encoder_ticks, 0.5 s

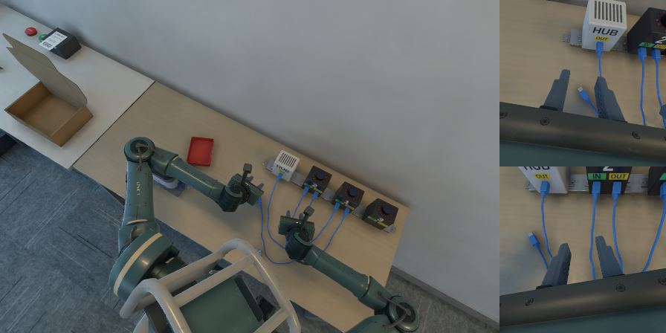R joints 76 35 -90 126 -144 77 74, 451 -38 926, 63 25 -74, 37 -93 1, 36. L joints 89 47 -96 133 -140 82 88, 463 140 962, 70 -3 -72, -5 -100 -1, 36. Torso joints 368. Base. Camera 93 -24 1889, 40 21 -89, 55 -83 5
2917,2445,1028,3487,411,2926,2891,36,3060,2586,954,3556,458,2978,3044,36,368,0,0,2048

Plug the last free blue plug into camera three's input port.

2858,2240,980,3340,336,2907,2896,36,3061,2859,957,3673,479,2843,2890,36,367,0,0,2048
